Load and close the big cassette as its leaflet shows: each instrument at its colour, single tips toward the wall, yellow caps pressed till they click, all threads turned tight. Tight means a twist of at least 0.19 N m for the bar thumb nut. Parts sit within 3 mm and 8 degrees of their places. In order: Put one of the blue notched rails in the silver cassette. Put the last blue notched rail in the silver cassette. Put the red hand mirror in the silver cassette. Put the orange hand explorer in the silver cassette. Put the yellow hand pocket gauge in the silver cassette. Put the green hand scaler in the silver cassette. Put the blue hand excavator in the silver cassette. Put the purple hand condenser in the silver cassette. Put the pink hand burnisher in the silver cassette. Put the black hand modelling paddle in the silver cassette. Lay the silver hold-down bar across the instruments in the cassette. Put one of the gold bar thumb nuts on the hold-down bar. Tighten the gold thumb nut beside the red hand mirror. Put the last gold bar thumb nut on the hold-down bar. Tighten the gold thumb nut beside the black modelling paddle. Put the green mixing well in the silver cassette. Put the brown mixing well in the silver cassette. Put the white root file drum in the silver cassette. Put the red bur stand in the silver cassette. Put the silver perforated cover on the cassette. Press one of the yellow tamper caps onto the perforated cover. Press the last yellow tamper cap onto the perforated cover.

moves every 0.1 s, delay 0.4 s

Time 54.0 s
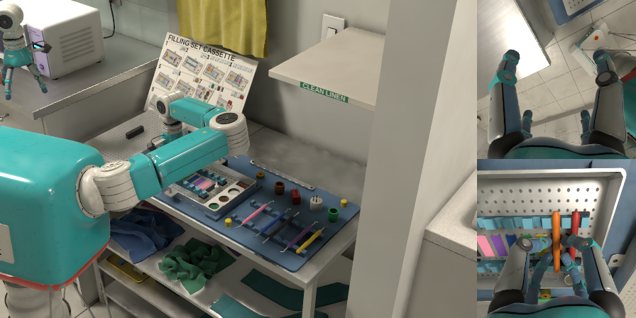C533 R451751626500600500492500600025t500481623i519500623m500519623r481500623e494688568 L338694648501600500593499464126t500573623i573500623m500427623r427500623e273672640

R499488499
R504481496500505500500
R512476489500511500500
R522479479499519500500
R532486469500526500500
R540493462500532500500e521489450
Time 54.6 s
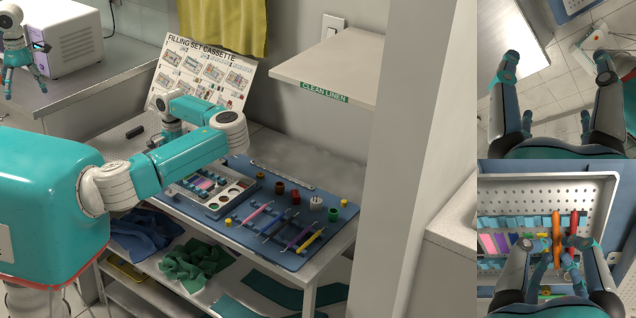C533 R451747625500600500494500600023t500482623i519500623m500519623r481500623e495686567 L338694648501600499593499464126t500573623i573500623m500427623r427500623e273672640

R544496459500537500500e518489445
R544498459499541500500
R543499459499543500500
R543499459500544500500
R543499460500545500500
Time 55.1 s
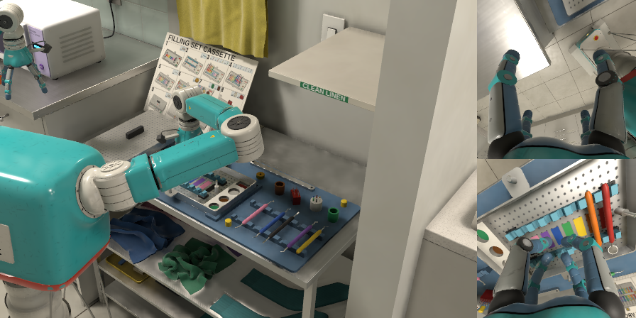C533 R470741609500600500545500589023t500482623i519500623m500519623r481500623e504680545 L338694648500600499593499464126t500573623i573500623m500427623r427500623e273672640

R541498462499545500500
R541498462499544500500
R541499462500544499500
R541499462500545499500
R542499462499545500500
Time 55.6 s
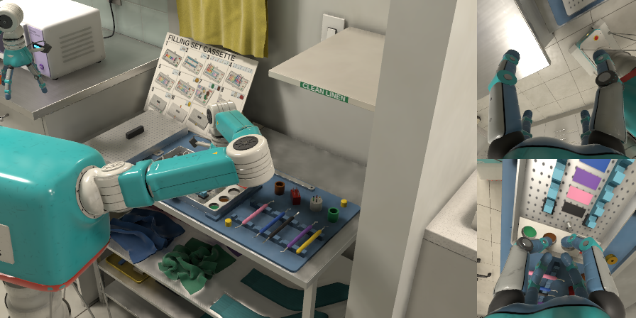C533 R494741587500600500597500526023t500482623i519500623m500519623r481500623e506677516 L338694648501600499593499464126t500573623i573500623m500427623r427500623e273672640

R543499461499544500500
R544499460500543500500
R544498459500542500500e490497479
R544499460500540500500
R542500462500535499500
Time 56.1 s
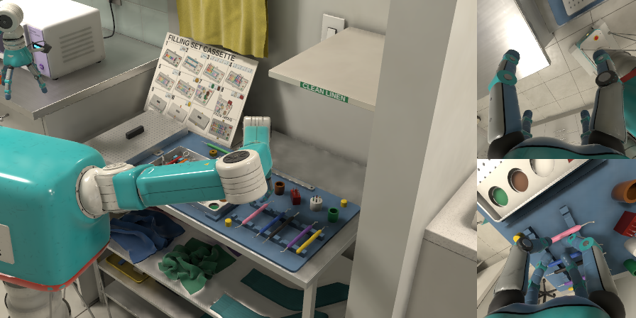C533 R517741566500600499583499444023t500482623i519500623m500519623r481500623e501673496 L338694648501600499593499464126t500573623i573500623m500427623r427500623e273672640

R537502466499529499500
R530505472500522500500
R522508480500515500500
R513510488500510499500
R505508494500505499500
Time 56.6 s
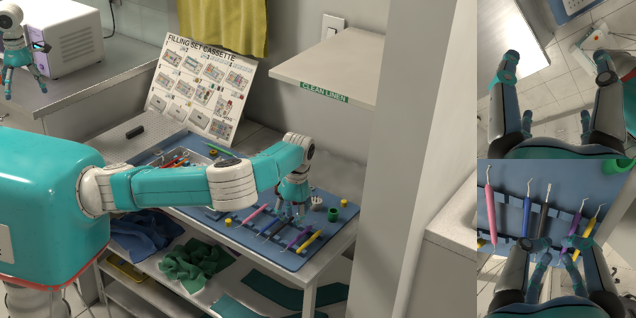C533 R540741545500600499527499404023t500482623i519500623m500519623r481500623e497671489 L338694648501600500593499464126t500573623i573500623m500427623r427500623e273672640

R501503498500502500500
hold
hold
hold
hold
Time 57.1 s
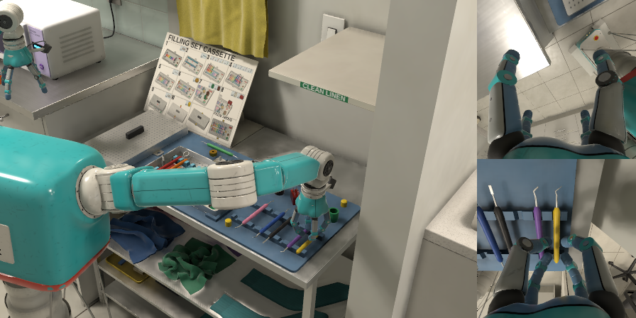C533 R547746539500600499510499400023t500482623i519500623m500519623r481500623e497671489 L338694648501600500593499464126t500573623i573500623m500427623r427500623e273672640

hold
R499498501
hold
R500499500
hold
R500500499
R500504499
R501508499
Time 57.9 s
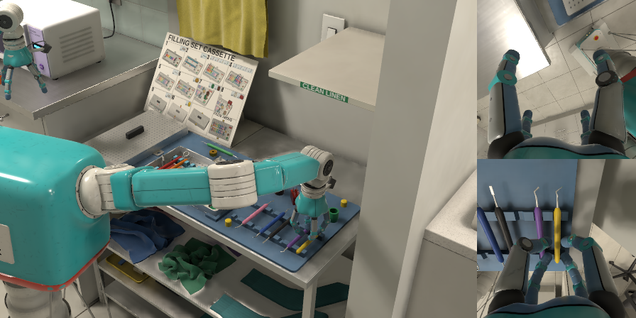C533 R547745539500600499510499400023t500482623i519500623m500519623r481500623e497672490 L338694648501600500593499464126t500573623i573500623m500427623r427500623e273672640

R501510499
R500509500
R500507500
R500505499
hold
hold
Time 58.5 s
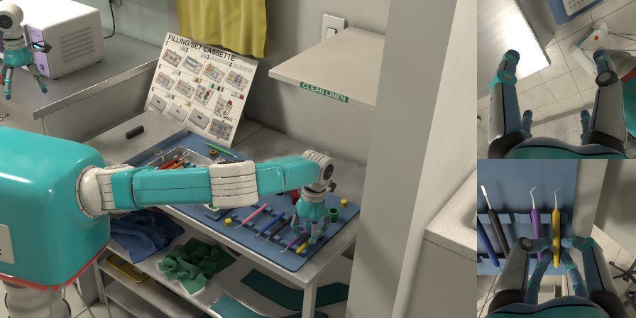C533 R547749539500600499510499400023t500482623i519500623m500519623r481500623e498672491 L338694648501600500593499464126t500573623i573500623m500427623r427500623e273672640

hold
Rt500506499i496500500m500496500r504500500
Rt500506499
Rt500505500i496500500r504500500
Rt500499500i495500500m500496500r505500500
Ri495500500m500496500
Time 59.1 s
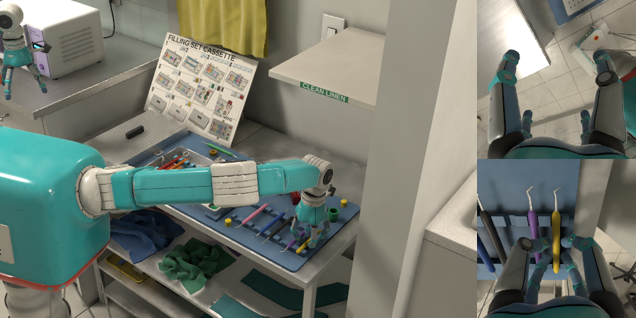C533 R547752539500600499510499400023t500482623i519500623m500519623r481500623e498672491 L338694648501600500593499464126t500573623i573500623m500427623r427500623e273672640

Ri499500500m500496500r505500500
Rt500502499i497500498m500498498r503500498
Rt500507497i491500495m500492495r509500495
R500496500m500493496
R500488500
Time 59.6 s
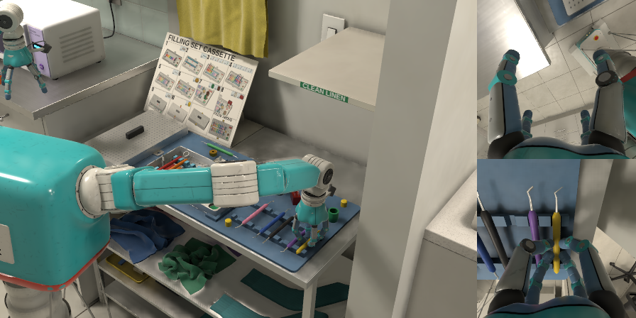C533 R547751539500600499510499400015t500485623i514500624m500514623r486500624e498672491 L338694648501600500593499464126t500573623i573500623m500427623r427500623e273672640

R496479503i491500496m500491496r510500495
R488473509t500505498i490500495m500490495r511500494
R476476520499499500500t500506497i489500494m500489494r512500493
R465484531t500508496i487500493m500488493r513500492e501502500
R457492538i486500492m500487493r514500492
